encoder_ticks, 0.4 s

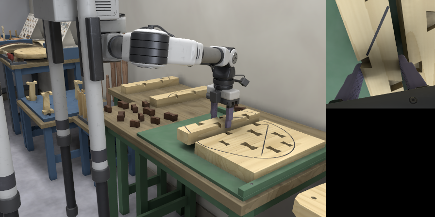R joints 106 98 -98 125 -88 79 19, 523 -276 70, 0 0 -100, -1 -100 0, 58. Torso joints 637. Base. Camera -272 -1023 485, 56 76 -33, 81 -59 0
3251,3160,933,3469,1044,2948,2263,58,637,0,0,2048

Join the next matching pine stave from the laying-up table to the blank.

3247,3155,924,3466,1036,2944,2259,48,637,0,0,2048
